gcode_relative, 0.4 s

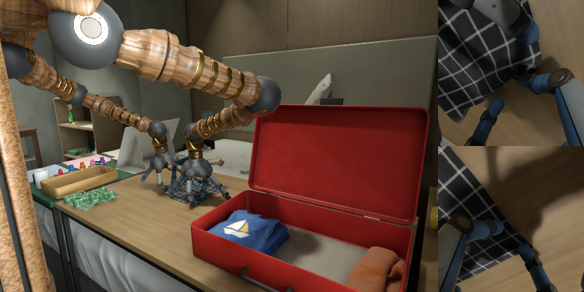R 597 13 18, 0 0 -100, -98 -22 0, 39, tips 0 -29 179, 146 0 157, 0 29 179, -144 0 160. L 623 229 24, 19 6 -98, -93 -31 -21, 39, tips 0 29 179, 146 0 157, 0 -30 179, -146 0 158. Base. Camera -184 -768 502, 75 63 -23, 64 -77 -4

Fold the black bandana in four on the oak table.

T1 G91 G1 X0.0 Y0.0 Z0.0 A0.0 B0.0 C0.0 S40.5
T2 G91 G1 X-8.0 Y9.8 Z0.0 A0.0 B0.0 C0.0 S40.8
